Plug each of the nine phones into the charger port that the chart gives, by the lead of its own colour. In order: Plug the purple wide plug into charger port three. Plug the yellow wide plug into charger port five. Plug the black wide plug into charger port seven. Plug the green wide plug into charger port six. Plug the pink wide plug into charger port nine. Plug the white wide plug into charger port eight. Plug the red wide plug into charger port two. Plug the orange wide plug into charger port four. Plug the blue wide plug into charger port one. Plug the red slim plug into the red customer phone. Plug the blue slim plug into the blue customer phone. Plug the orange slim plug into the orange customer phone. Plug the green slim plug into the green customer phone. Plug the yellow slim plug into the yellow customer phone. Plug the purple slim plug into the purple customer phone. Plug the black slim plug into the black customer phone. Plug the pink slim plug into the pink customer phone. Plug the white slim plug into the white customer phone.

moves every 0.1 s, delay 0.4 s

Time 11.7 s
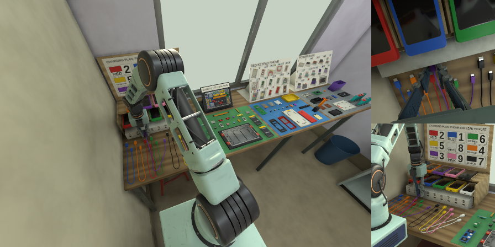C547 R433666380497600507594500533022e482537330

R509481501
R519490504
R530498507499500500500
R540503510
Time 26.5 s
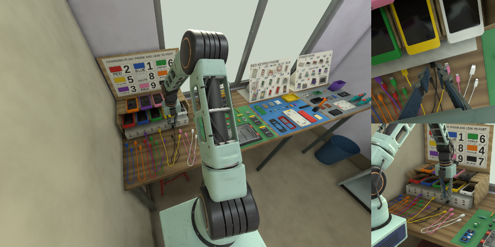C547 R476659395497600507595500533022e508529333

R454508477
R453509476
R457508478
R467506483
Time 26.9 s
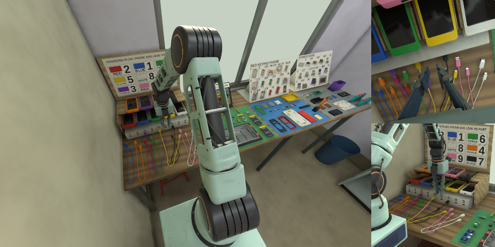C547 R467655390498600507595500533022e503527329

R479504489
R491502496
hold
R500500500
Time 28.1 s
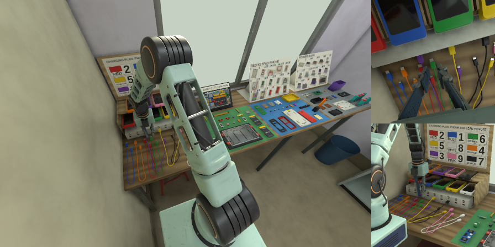C547 R442661376498600507595500533022e487530326

R499502499
R498500499
hold
hold
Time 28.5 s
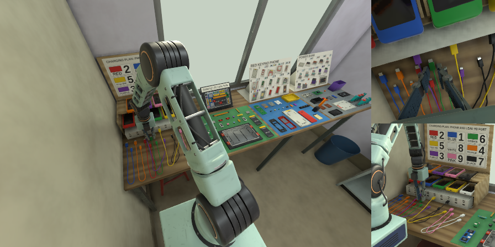C547 R443668375498600507595500533022e485533327

R500506501500499500500
R499511501500498500500
R500508500
hold
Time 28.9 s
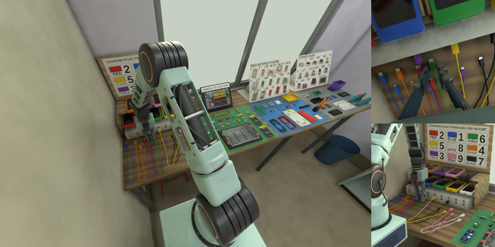C547 R443668374498600507595500533022e485533327

hold
hold
hold
R499500500499500500485
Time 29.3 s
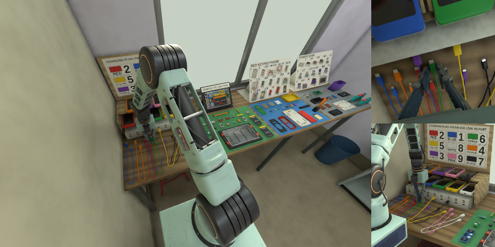C547 R443671375498600507594500534022e484535329

hold
R500501500500500500500
R500500500
hold
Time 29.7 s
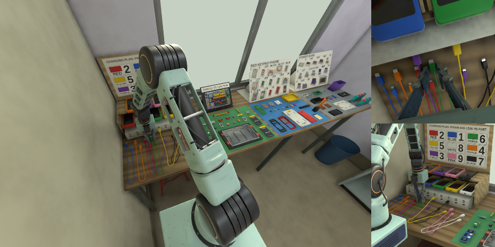C547 R443671375498600507594500534022e484535329

hold
hold
hold
R500488500
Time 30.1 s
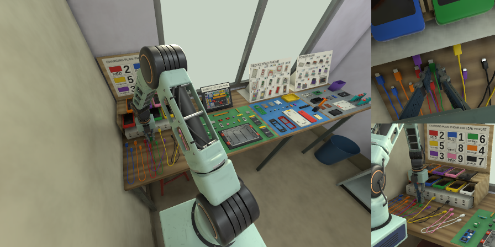C547 R442671375498600506594500534015e484535329

R501476501
R504475501
R509482503
R521490508
R533496512500501500500
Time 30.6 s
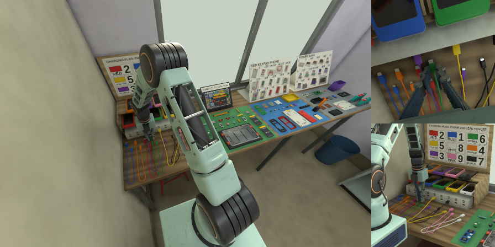C547 R442667375497600506594500534015e485534328

R540500515
R540502514
R534506512
R526511510500501499500e514505510
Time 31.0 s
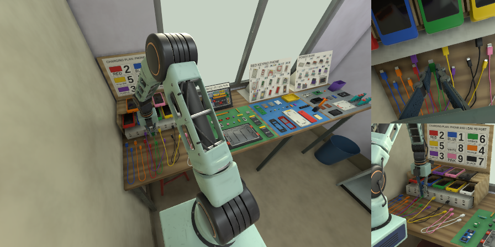C547 R447661376498600507594500534015e490529326

R514511509e508508510
R505508509e502507507
R501504505e499504503
Re499501500
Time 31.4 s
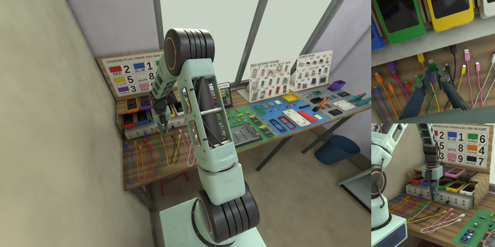C547 R463662382497600506594501533015e499527329

R500500500
hold
hold
R499500503
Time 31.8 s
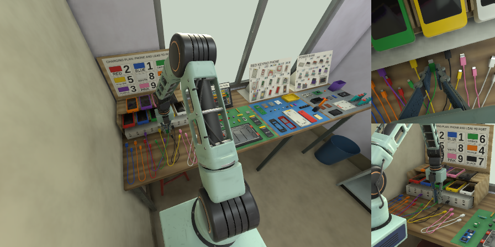C547 R467665386498600506595500533015e501530332

R498500505
R498500506
R498500506
R498500507501500501500
R497500508
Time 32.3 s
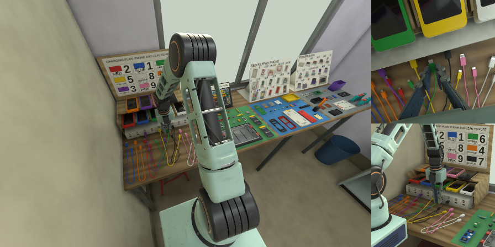C547 R467665386498600507595500533015e501530332

R497500508
R497499509501500500500
R496500512
R495500513503500501500
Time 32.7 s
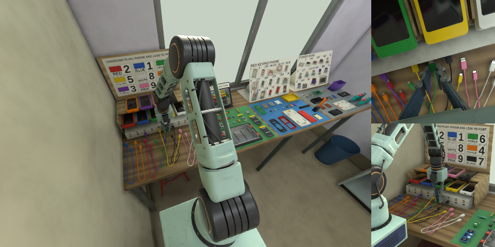C547 R466665389497600507594500533015e501532333

R495500513
R497500508
R498500503502500501500
R500500498501500501500
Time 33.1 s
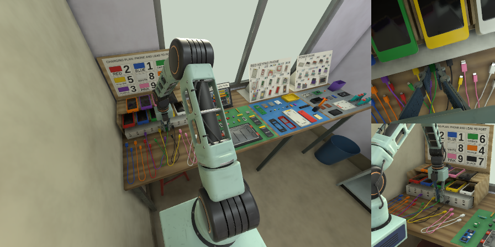C547 R466665391498600506594500533015e500534335

R501499497500500500500
hold
hold
R500499500500500500500
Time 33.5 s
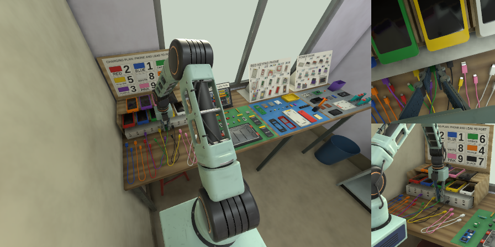C547 R465665392498600507595500533015e500534335

hold
hold
hold
R500500500
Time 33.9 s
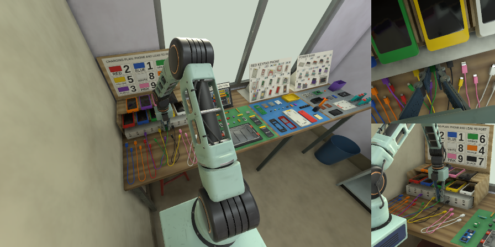C547 R466665391498600507594500533015e501533334

hold
hold
hold
R500500500500500500510
R500500500500500500507
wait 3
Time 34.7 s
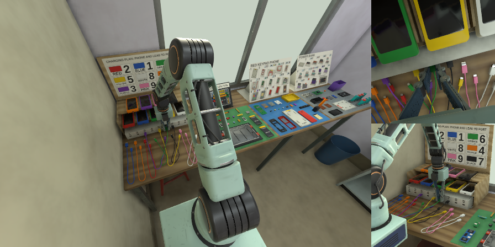C547 R466665391498600507594500533015e501533334

R500492499
R500480498
R502474498
R504477499
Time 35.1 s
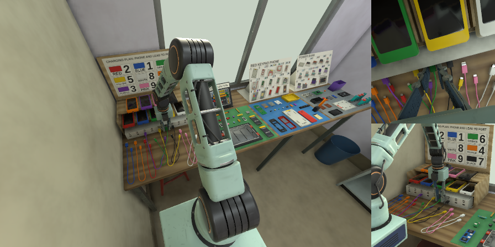C547 R465665391498600507594500533022e501533334

R511486500499500500500
R521496502499501500500
R532504503499503500500
R541510503500503500500
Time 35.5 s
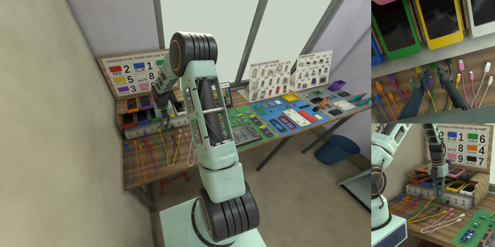C547 R466658391497600508595500533022e502529331

R539511502500502500500
R531509501500502500500
R518505501
hold
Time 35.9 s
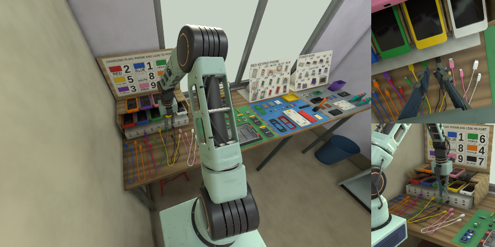C547 R475655392498600507595500531022e507526330

hold
R500502500
R501510497
R501519495
